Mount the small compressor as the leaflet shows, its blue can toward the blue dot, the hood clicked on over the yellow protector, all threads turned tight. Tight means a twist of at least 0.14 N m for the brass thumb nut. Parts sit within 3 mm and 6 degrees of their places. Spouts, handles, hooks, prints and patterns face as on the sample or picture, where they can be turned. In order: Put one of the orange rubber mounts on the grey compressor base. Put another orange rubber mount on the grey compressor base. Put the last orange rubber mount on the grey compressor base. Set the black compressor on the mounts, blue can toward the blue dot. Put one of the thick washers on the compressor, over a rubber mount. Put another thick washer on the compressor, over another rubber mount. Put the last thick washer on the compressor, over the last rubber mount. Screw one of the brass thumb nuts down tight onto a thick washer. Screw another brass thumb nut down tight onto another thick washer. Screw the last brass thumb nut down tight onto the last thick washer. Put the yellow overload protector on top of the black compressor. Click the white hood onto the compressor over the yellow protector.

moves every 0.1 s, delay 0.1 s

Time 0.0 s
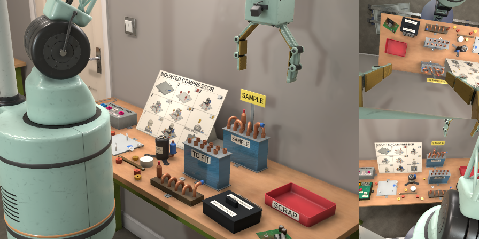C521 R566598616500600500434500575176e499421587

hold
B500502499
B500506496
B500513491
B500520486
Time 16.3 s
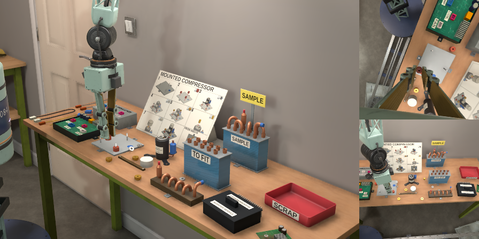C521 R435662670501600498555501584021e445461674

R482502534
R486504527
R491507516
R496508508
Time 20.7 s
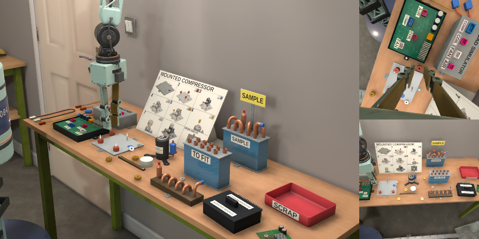C521 R435671705500600500555500584034e446469709

R500514500
R500512500
R500508500
R500503500
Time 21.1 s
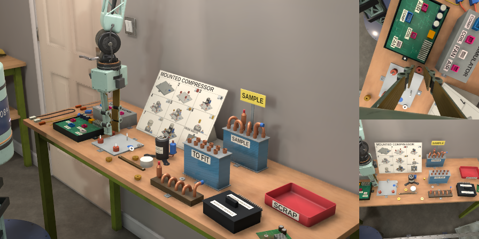C521 R435676705500600500555500584034e450474709

hold
hold
hold
R500500500500500500485
hold
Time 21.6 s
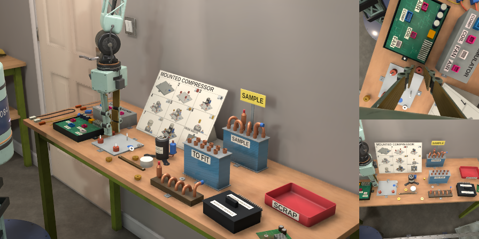C521 R436676705500600500555500584034e450474710

hold
hold
R500495500
R501487499
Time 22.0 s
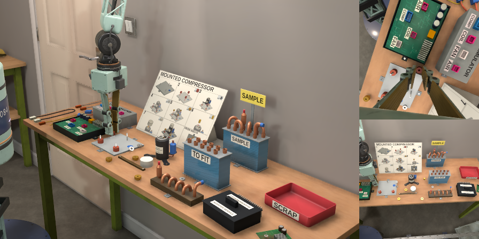C521 R436676705500600500555500584021e449474709

R506479494
R514473486
R522474478
R528480472
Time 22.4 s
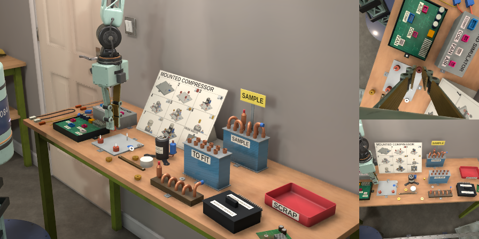C521 R439667702500600500555500584021e444463701

R529490471
R525498475
R517504484
R509508492
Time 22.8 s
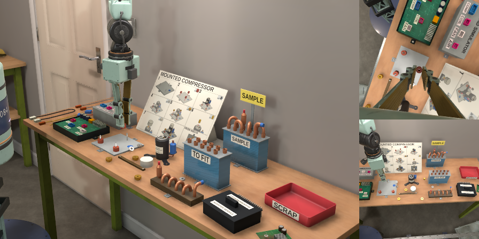C521 R450663690499600500555500584021e444461689

R504507498
R501504500
hold
R499500501500500499500
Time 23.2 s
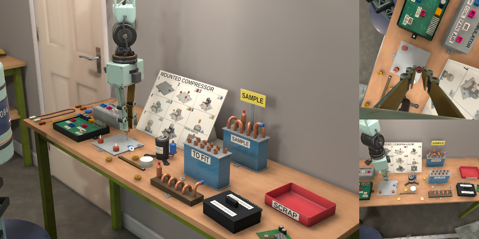C521 R452665689499600500555500584021e446463688

hold
R500500500
R501502500
R501504500
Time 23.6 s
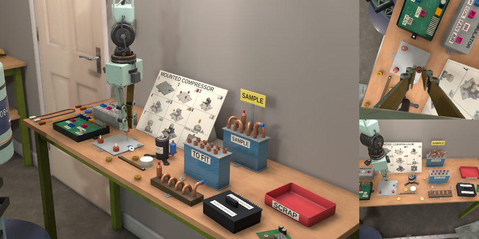C521 R452665689500600500555500584021e446463689

R500506500
R500506500
R500509500
R500514500
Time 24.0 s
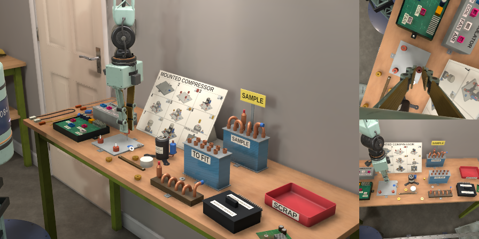C521 R452668689500600500555500584021e448466689

R500517500
R500515500
R499510500
hold
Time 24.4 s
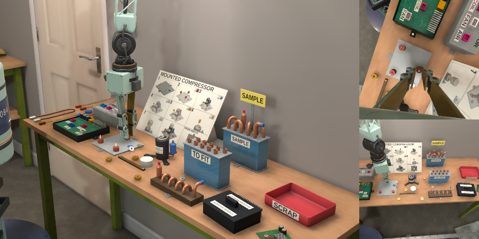C521 R452674689500600500555500584021e452472689

R500501500
hold
hold
R500501500500500500540
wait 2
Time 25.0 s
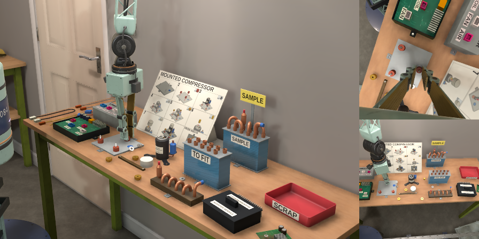C521 R452674689500600500555500584022e452472689

hold
hold
hold
hold
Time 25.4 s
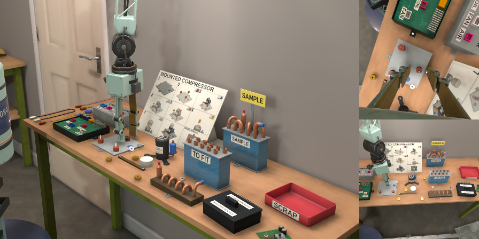C521 R452675689500600500555500584061e453472689

hold
R500495500
R500488500
R501481499
R503478497500499500500
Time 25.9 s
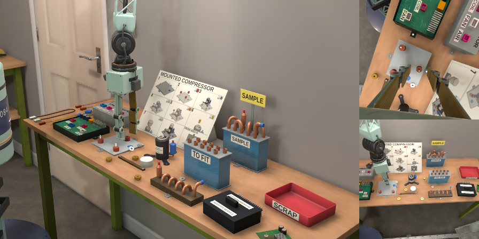C521 R452669689500600500555500584061e450468689

R509478491500496500500
R518478481500492501500
R528480473500488501500
R533482467500486500500
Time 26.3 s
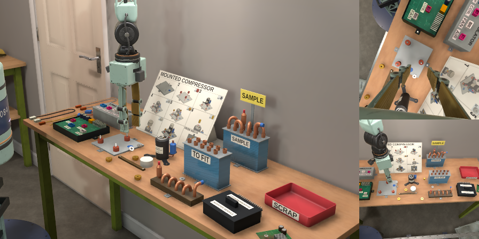C521 R459661682500600500545500589061e444459681

R535485465500485500500
R536487463500485500500
R535490464499484500500
R534492465499485499500
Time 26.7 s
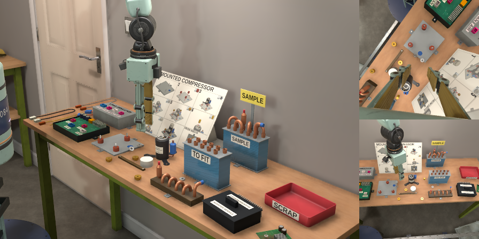C521 R474655667499600501525499597061e442457668

R530494468499487499500
R525497473499489499500
R518501481499492499500
R511503488498495498500
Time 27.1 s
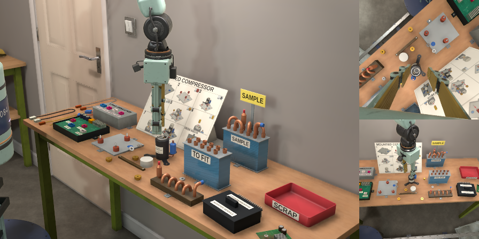C521 R484654656498600501508499600061e443459659

R506503494498497498500
hold
R500501500
hold
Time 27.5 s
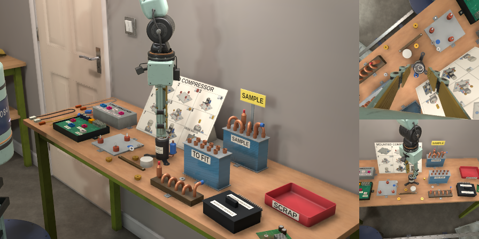C521 R486654654500600500506500600061e444460659

R500500500500500500500
R500500500
hold
hold
R500508500
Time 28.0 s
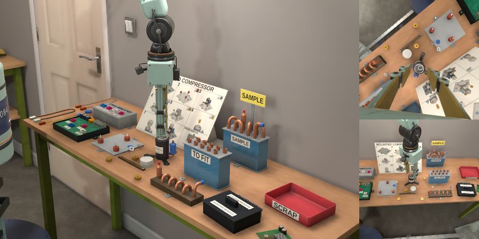C521 R486654654500600500506500600061e444460659

R500516501
R500522501
R500521500
R500517499
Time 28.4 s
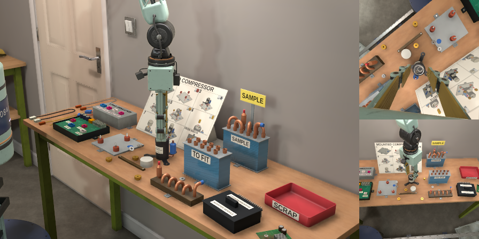C521 R486661655500600500506500600061e449466658

R500513500
R500506500
R500502500
hold
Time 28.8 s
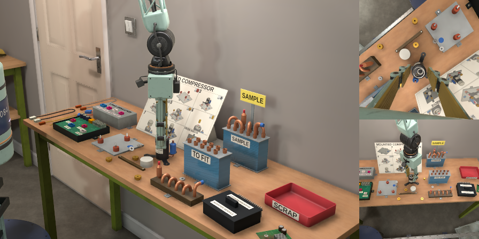C521 R486666654500600500506500600061e451469658

hold
R500500500500500500483
hold
hold
hold
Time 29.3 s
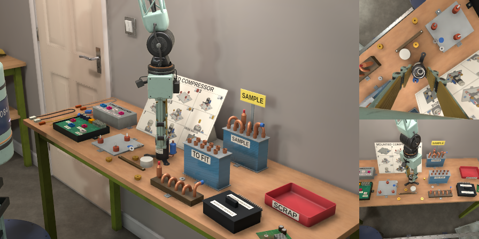C521 R486666654500600500506500600048e451469658

R500496500
R500487500500500500496
R498479501
R496474503
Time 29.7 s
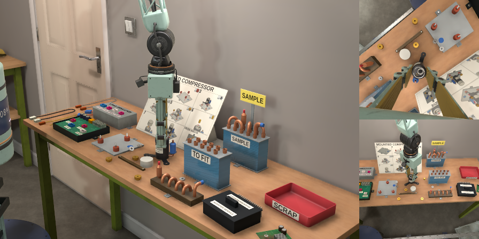C521 R486662654500600500506500600047e448466658

R487474508500501499500
R473476515
R461480522500502500500
R455486525
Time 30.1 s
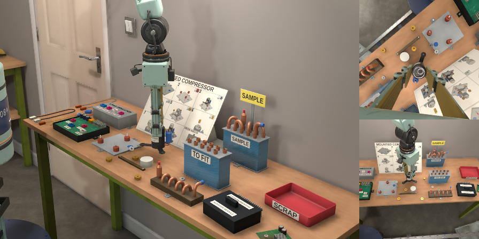C521 R478654659502600500507500600047e441455663

R452490526500502503500
R451492526501502503500
R452495526501502503500
R454497525
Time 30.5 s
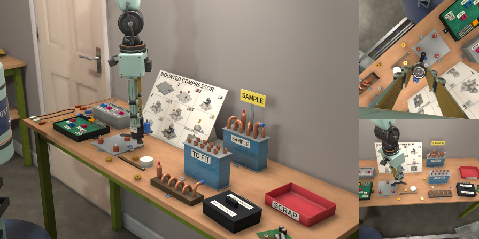C521 R458651670502600500510500600047e435449672

R460501522500502503500
R468504517
R479506511500501502500
R490507506
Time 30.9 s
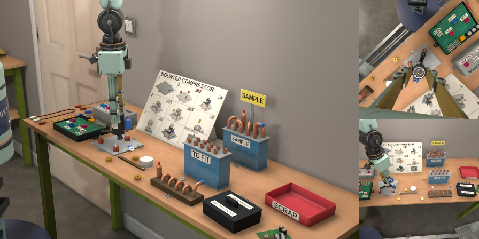C521 R442652679501600500512500599047e436450679

R496506502
hold
hold
hold
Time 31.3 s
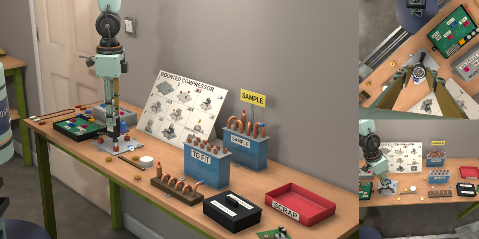C521 R441655680500600500512500599047e438452679

hold
R500500500
R500502500
R500503500
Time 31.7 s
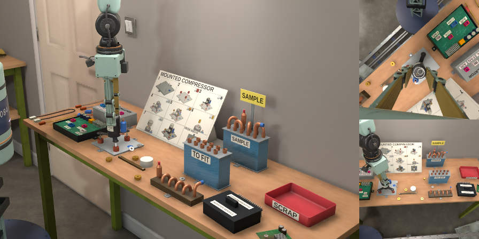C521 R441655680500600500512500599047e439453680

R500502500
R500504500
R500505500
R500506500
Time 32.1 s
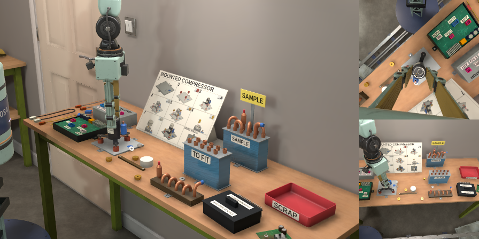C521 R441659680500600500512500599047e441456680

R500504500
R500502500
hold
hold
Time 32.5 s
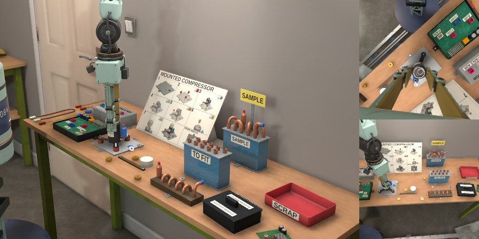C521 R441660680500600500512500599047e443458680

hold
R500501500500501500510
R500501500500501500508
R500501500500500500500
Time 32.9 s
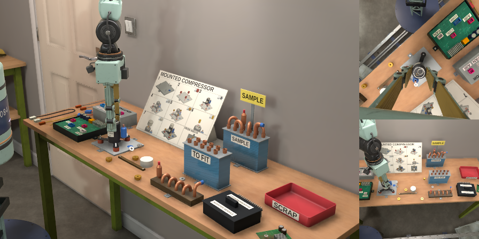C521 R441660680500600500513500599052e443458680

hold
R500495500
R500487500
R501477500
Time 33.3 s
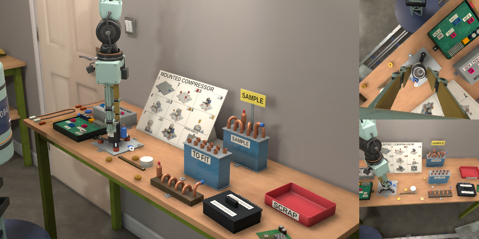C521 R441659680500600500513500599056e441456680

R503471500500499500500
R507471499500495500500
R514479498500491500500
R522490497500487501500
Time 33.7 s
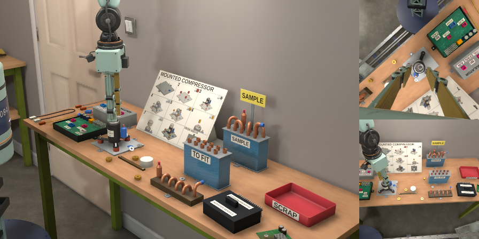C521 R443648679501600500508500600056e431445679

R527499496500484501500
R529507495500482500500
R530516495500481500500
R528526496500483499500
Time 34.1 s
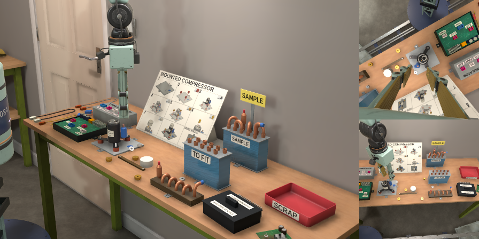C521 R454648678499600500484500599056e435449677

R525535496500485499500
R518538496500489499500
R511536498500493498500
R505527499500497498500
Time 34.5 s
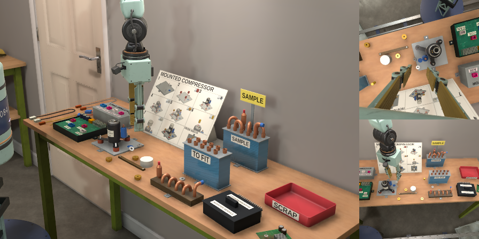C521 R464663676498600500465499594056e447463676

R501518500
R500510500
R499504500
R500501500500500499500
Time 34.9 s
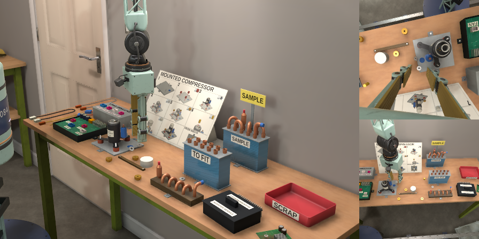C521 R464669676499600500463500593056e451468676

hold
hold
R500500500500500500475
hold
hold
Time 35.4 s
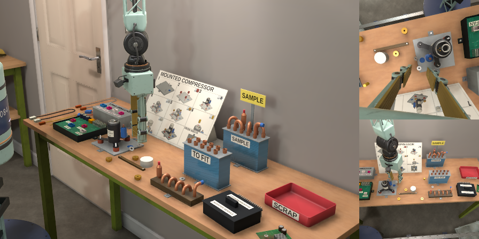C521 R464670676500600500463500593056e451468676

hold
hold
hold
R500504500
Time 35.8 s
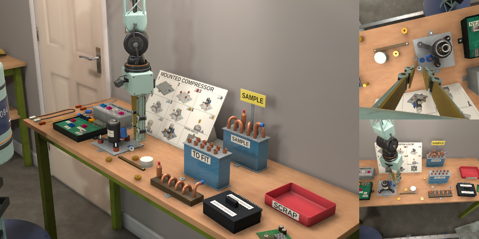C521 R464670676500600500463500593030e451468676

R500512500
R500517500
R500516500
R500509500
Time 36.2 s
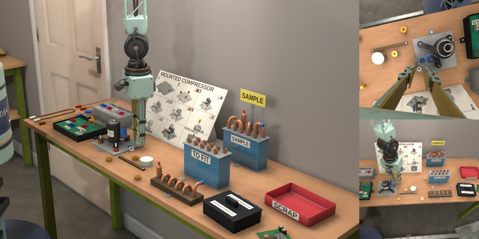C521 R464675676500600500463500593030e454473676

R500504500
hold
hold
R500500500500500500485
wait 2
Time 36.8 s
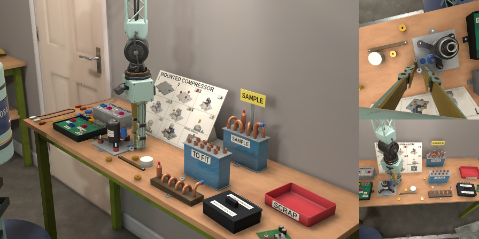C521 R464676676500600500463500593030e455474676

hold
hold
hold
R500499500
R499492501500499500500
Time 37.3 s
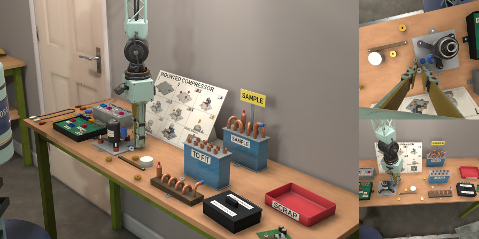C521 R464676676500600500463500593017e455474676

R498484503500498500500
R493480507500494500500
R489480511500489500500
R485483515500485500500
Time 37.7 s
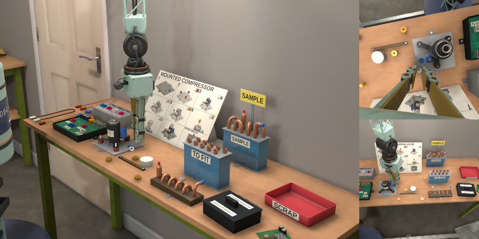C521 R462670678500600500457500590017e450467678

R483486518500483500500
R482492519500483501500
R483496517500484501500
R486500513500487501500
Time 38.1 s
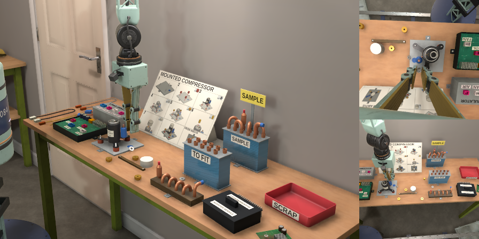C521 R456665685500600500437500578017e446462685

R489504509500490500500
R492507506500494500500
R495509503
R499506501500499501500
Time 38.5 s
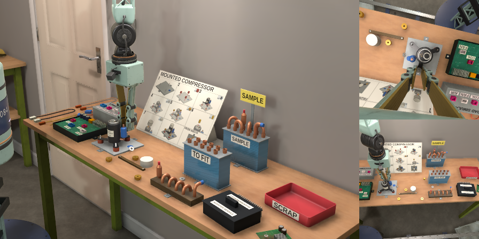C521 R452666689500600500427500569017e447464689

hold
hold
hold
R500502500
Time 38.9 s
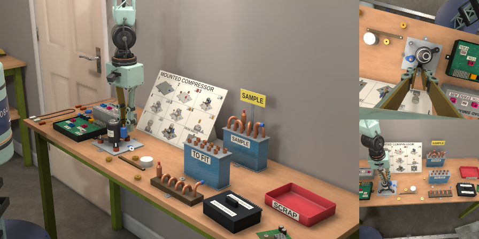C521 R452667689499600500427499568017e447465688

R500504500
R500505500
R500505500
R500506500
